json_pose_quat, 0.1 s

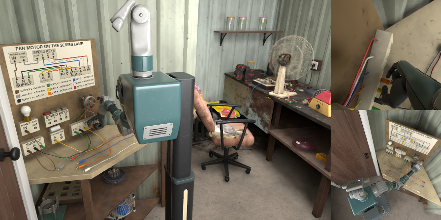R 244 -714 861, 86 6 -51, -47 -30 -83, 12, tips 16 28 106, 17 66 108, 7 44 68, -10 42 59, -22 41 53. Base. Camera 248 788 1520, -32 -88 -35, -94 34 0
{"arm": {"position": [0.244, -0.714, 0.861], "rotation": [0.314, -0.711, 0.500, -0.382], "gripper": 0.012, "thumb": [0.016, 0.028, 0.106], "index": [0.017, 0.066, 0.108], "middle": [0.007, 0.044, 0.068], "ring": [-0.010, 0.042, 0.059], "little": [-0.022, 0.041, 0.053]}, "base": [0.000, 0.000, 0.000]}

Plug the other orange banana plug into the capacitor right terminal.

{"arm": {"position": [0.242, -0.712, 0.861], "gripper": 0.010, "thumb": [0.017, 0.029, 0.106], "index": [0.017, 0.065, 0.107], "middle": [0.007, 0.044, 0.073], "ring": [-0.010, 0.042, 0.063], "little": [-0.021, 0.040, 0.057]}}
